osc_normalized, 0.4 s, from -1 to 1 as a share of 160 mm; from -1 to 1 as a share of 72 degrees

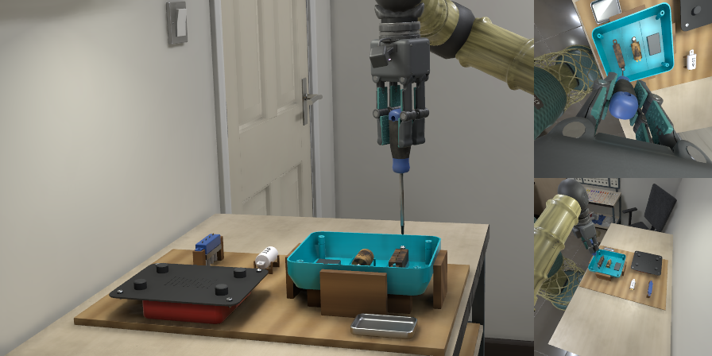R 537 -3 1119, -1 1 -100, 81 -59 -1, 31. Base. Camera 394 1362 1339, 25 -95 -20, -97 -25 -4

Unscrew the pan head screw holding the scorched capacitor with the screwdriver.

[0.049, 0.053, 0.021, -0.005, 0.003, -0.651, 1.00, 0.000, 0.000, 0.000]
